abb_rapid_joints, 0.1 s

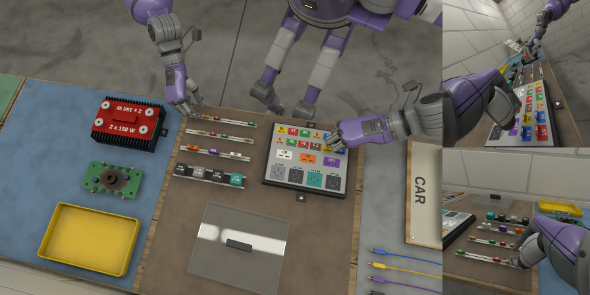R joints 126 62 -97 121 -109 39 -116, 511 -88 59, -7 49 -87, 97 24 6, 6, tips 15 32 125, 15 62 126, 7 44 74, -10 40 66. L joints 132 97 -99 122 126 -43 -39, 428 259 85, 14 -32 -94, -61 72 -34, 0, tips 21 -44 81, 17 -47 124, 6 -43 74, -10 -40 66. Torso joints 325. Base. Camera 800 255 827, -27 -28 -92, -54 84 -9
T_ROB_R: MoveAbsJ [126.0,61.6,-97.3,121.3,-108.6,38.7,-116.2], vmax, fine, tool0;
T_ROB_R: g_MoveTo 6.2;
T_ROB_R: Set_thumb [14.6,31.6,124.8];
T_ROB_R: Set_index [15.3,62.1,125.6];
T_ROB_R: Set_middle [6.6,43.5,74.2];
T_ROB_R: Set_ring [-10.0,40.2,65.6];
T_ROB_L: MoveAbsJ [132.0,96.7,-99.1,122.5,125.8,-43.2,-39.3], vmax, fine, tool0;
T_ROB_L: g_MoveTo 0.0;
T_ROB_L: Set_thumb [21.2,-44.0,80.5];
T_ROB_L: Set_index [17.4,-47.5,124.4];
T_ROB_L: Set_middle [6.0,-43.5,74.4];
T_ROB_L: Set_ring [-9.8,-40.2,66.3];
Set_torso [324.7];
Set_base [0.0,0.0,0.0];

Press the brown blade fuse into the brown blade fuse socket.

T_ROB_R: MoveAbsJ [123.5,63.9,-98.4,118.4,-106.0,35.4,-123.3], vmax, fine, tool0;
T_ROB_R: g_MoveTo 6.3;
T_ROB_R: Set_thumb [14.6,31.5,124.8];
T_ROB_R: Set_index [15.0,62.1,125.5];
T_ROB_R: Set_middle [6.6,43.6,74.3];
T_ROB_R: Set_ring [-10.0,40.2,65.7];
T_ROB_L: MoveAbsJ [131.9,95.8,-99.0,122.0,125.7,-42.9,-39.0], vmax, fine, tool0;
T_ROB_L: Set_thumb [21.2,-44.1,80.6];
T_ROB_L: Set_index [17.4,-47.4,124.8];
T_ROB_L: Set_middle [5.7,-43.4,73.8];
T_ROB_L: Set_ring [-9.8,-40.2,66.2];
Set_base [-0.2,0.0,0.0];
